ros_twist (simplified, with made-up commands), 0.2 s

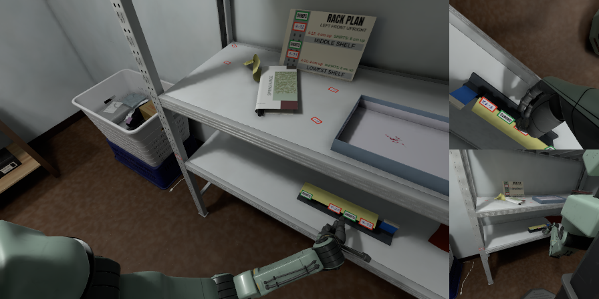R 791 -158 71, 93 32 -19, -19 -6 -98, 13, tips 19 40 149, 31 72 150, 8 72 150, -13 48 79. Camera 282 -243 962, 34 58 -74, 80 -60 -11

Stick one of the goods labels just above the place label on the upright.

twist: {linear: {x: 0.058, y: -0.075, z: -0.035}, angular: {x: -0.10, y: 0.21, z: -0.09}}
gripper: {position: 0.014}
thumb: {thumb_x: 0.000, thumb_y: 0.000, thumb_z: 0.000}
index: {index_x: 0.000, index_y: 0.000, index_z: 0.000}
middle: {middle_x: 0.000, middle_y: 0.000, middle_z: 0.000}
ring: {ring_x: 0.000, ring_y: 0.000, ring_z: 0.000}
